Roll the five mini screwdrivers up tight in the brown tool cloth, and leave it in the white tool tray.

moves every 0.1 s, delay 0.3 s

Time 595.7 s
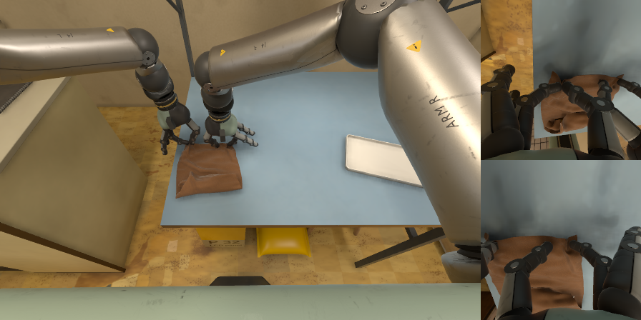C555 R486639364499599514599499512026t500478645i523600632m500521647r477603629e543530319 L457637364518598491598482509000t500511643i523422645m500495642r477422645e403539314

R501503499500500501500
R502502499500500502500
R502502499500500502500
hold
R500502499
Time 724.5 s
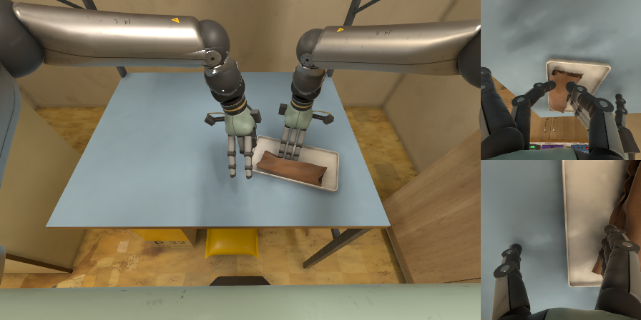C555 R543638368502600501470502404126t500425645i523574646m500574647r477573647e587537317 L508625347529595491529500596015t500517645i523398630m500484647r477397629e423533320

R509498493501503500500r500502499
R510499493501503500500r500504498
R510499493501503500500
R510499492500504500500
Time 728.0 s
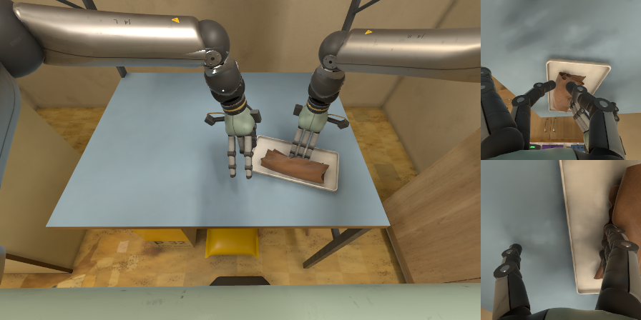C555 R553638367501600505462505408126t500425645i523575646m500574646r477574646e598538312 L508625347529595492529500596015t500517645i523398630m500484647r477397629e423533320

R500497501502500499500
R499496501
R499495500i500500501
R499495501i500502499m500500499
R499495502i500502499r500500499
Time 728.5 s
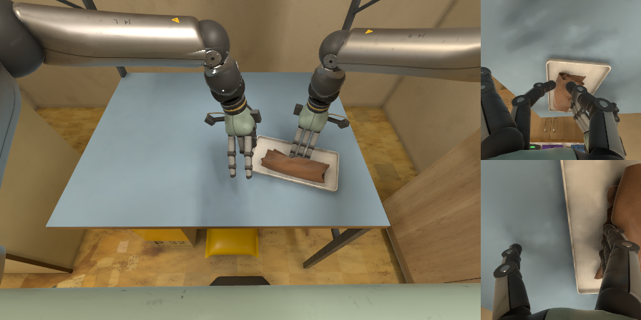C555 R553638367502600506462506408126t500425645i523572647m500574647r477574647e598537312 L508625347529595491529500596015t500517645i523398630m500484647r477397629e423533320

R499495502
R499495502m500501500r500501500
R500494502r500501500
R500495502
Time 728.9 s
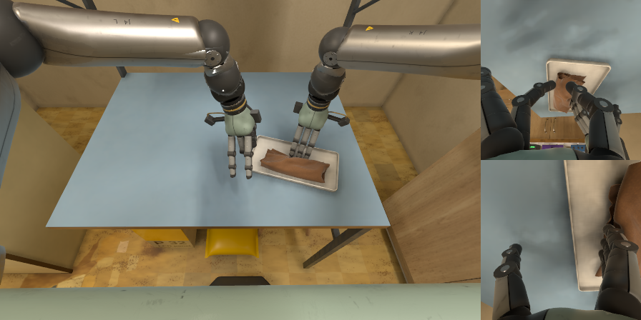C555 R553636368502600506462507408126t500425645i523573647m500573647r477573647e597536312 L508625347529595492529500596015t500517645i523398630m500484647r477397629e423533320

hold
hold
hold
R501493497500499502500
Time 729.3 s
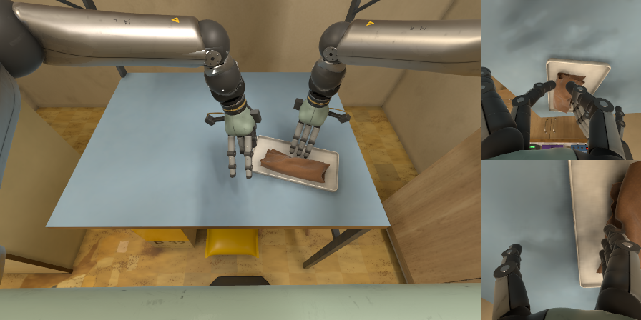C555 R553634369502600506462507408126t500425645i523574646m500574646r477574647e597536312 L508625347529595492529500596015t500517645i523398630m500484647r477397629e423533320

R503487495499497505500
R508484489499496506500
R511485482500497507500
R514487476501497508500
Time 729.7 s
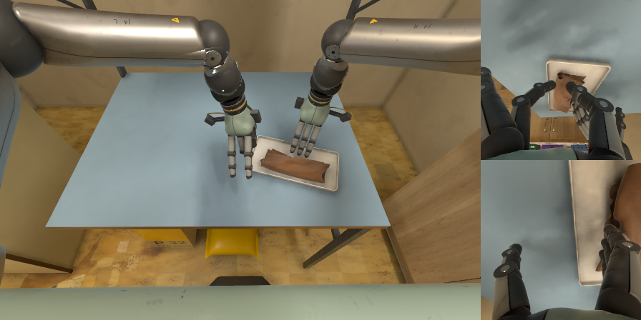C555 R553633369500600506463506407126t500425645i523574646m500574647r477574647e598535311 L508625347529595491529500596015t500517645i523398630m500484647r477397629e423533319

R516488471501497508500
R517489468500497508500
R515489471500498507500
R509493482500499505500
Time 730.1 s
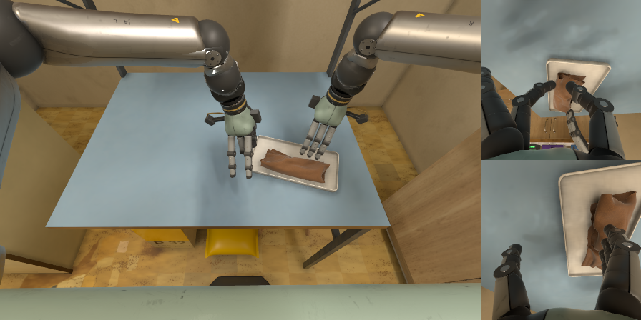C555 R558627361489599506467502405126t500425645i523574646m500574647r477574647e610534303 L508625347529595491529500596015t500517645i523398630m500484647r477397629e423533320

hold
hold
hold
hold
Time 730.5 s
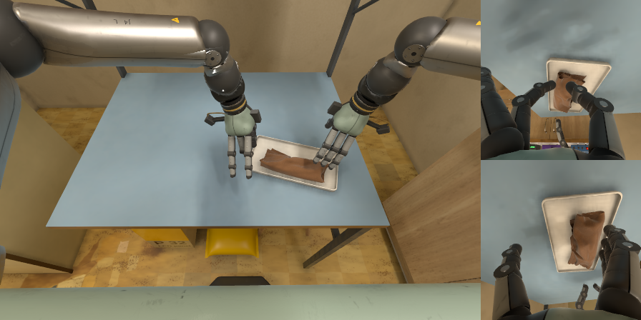C555 R563623352480598507469500405126t500425645i523574646m500574647r477574647e623535291 L508624348529595492529500596015t500517645i523398630m500484647r477397629e422533320

Ri500505498r500505498
Ri500515493r500513494
Ri500520490r500522488
Ri500518489r500516491
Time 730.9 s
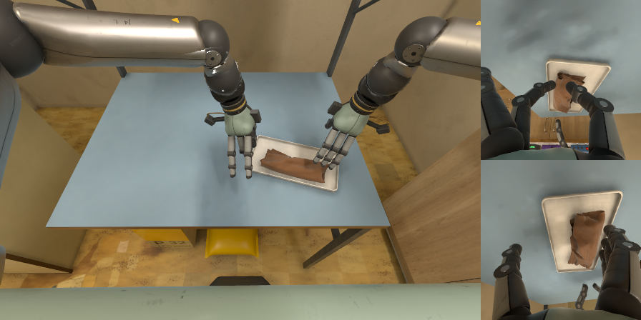C555 R564624352480598506470500405126t500425645i523574646m500574647r477574647e623535291 L508625347529595491529500596015t500517645i523398630m500484647r477397629e423533320

Ri500513491r500513491
Ri500511491r500511491
hold
hold
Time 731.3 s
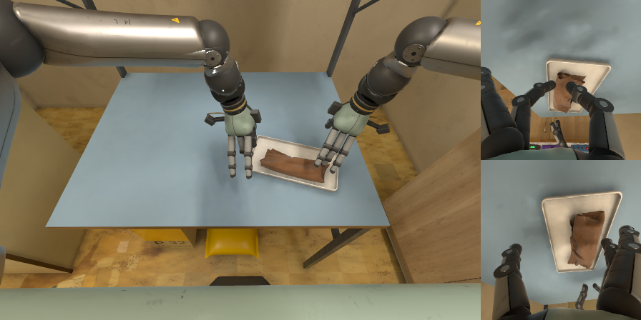C555 R563624352480598506470500405126t500425645i523593637m500574647r477593637e623535291 L508625347529595492529500596015t500517645i523398630m500484647r477397629e423533320

R501499495t500502500m500498500 Lt500502500m500499500
R502499491500500501500t500506500m500495500 Lm500498500
R503500489500500503500t500509500m500492500
R503500490t500511500m500490500e508501491
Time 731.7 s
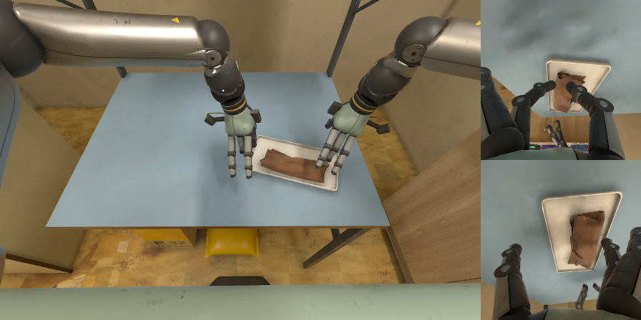C555 R564624351480598506470500405126t500425645i523602629m500574647r477602629e623535291 L508625347529595492529500596015t500517645i523398630m500484647r477397629e423533320

R503500490500500502500t500511500m500489500e505500493
R503500490500500502500t500509500m500489500
R503500490501500503500t500507500m500489500
R503500490t500506500m500489500
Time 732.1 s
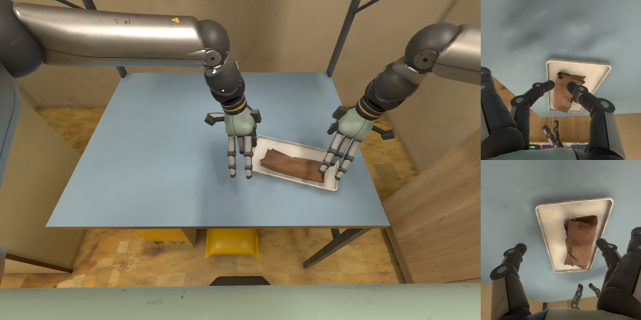C555 R565624347477597506470499405112t500434645i523602629m500564647r477602629e626536287 L508625347529595492529500596019t500519645i523398630m500482647r477397629e423533320

R503500490500500502500t500506500m500489500
R502500490500499502500t500506500m500489500
R503500490500499503500t500507500m500489500
R503500490t500508500m500489500
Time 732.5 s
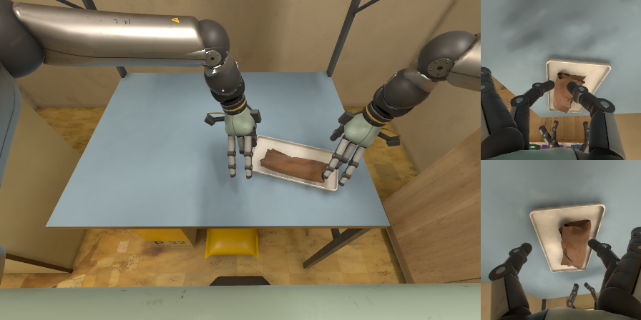C555 R567624344474596507470499405093t500442645i523602629m500552647r477602629e630538282 L508625347529595491529500596019t500519645i523398630m500482647r477397629e423533320

R503500490500500502500t500509500m500488500 L499502500500500499500
R503500490500500502500t500509500m500488500 L499504502499500498500
R503500491500500503500t500509500m500488500 L500505503498500497500
R503501492t500509499m500488499 L500505503499500497500
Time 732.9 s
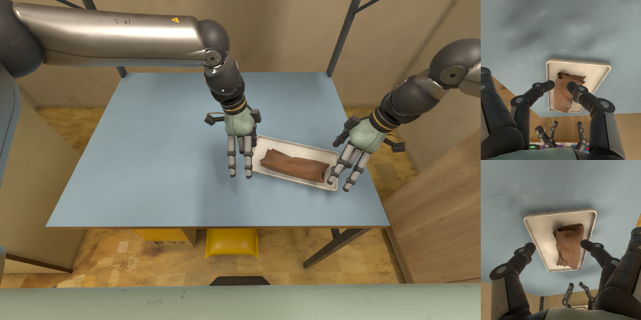C555 R568625339470595507471498404071t500450646i523602629m500538647r477602629e633539277 L508625347529595491529500596019t500519645i523398630m500482647r477397629e423533320

R502502493500500502500t500509499m500488499 L500505502499500497500
R501502494500501503500t500510500m500494500 L499505502499500497500
R501502495501501503500t500511500m500495500 L499505503499500497500
R502502496501500503500t500512500 L500505503499500497500
